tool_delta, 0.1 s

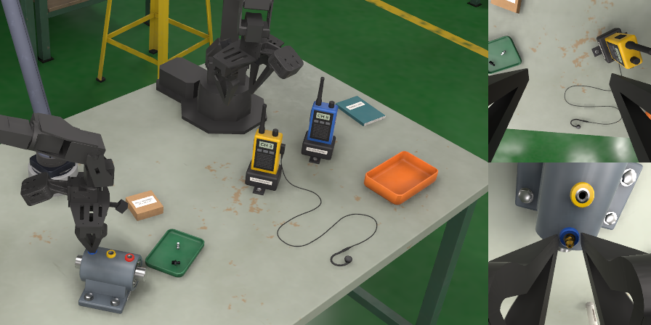R -186 986 1062, -4 100 -3, 14 -3 -99, 18. L 63 812 1313, -6 100 4, 69 1 72, 66. Camera 1078, 5 59 80, 100 -9 0

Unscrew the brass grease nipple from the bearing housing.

R500500500500500500503 L500500500500500500500
